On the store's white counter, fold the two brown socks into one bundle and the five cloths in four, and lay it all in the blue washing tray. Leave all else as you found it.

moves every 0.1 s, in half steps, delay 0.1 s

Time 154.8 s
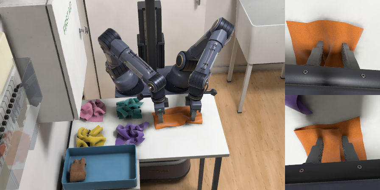C540 R510811570507600500497500600036e453723620 L549810572493600500503500400036e590725636

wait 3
R500498502500500500490 L498500502500500500490
R500498502500500500490 L498500502500500500490
R498500502500500500490 L498498502500500500490
R498500502 L500498502500500500495
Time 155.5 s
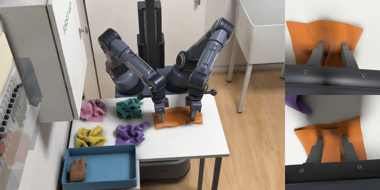C540 R511811570507600500497500600036e453723620 L549810572493600500503500400027e590725636

R498498502500500500495 L500498502500500500504
R500498502500500500504
hold
R500500502500500500490 L498498502498500500490
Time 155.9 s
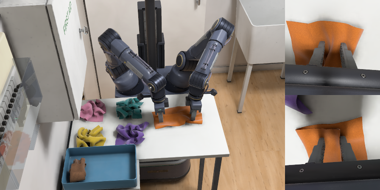C540 R511811570507600500497500600030e453723620 L550810572493600500503500400030e590725636

R498500502500500498490 L498498502498500500490
R498498502500500498490 L498500502500500500490
hold
R500500502500500500504
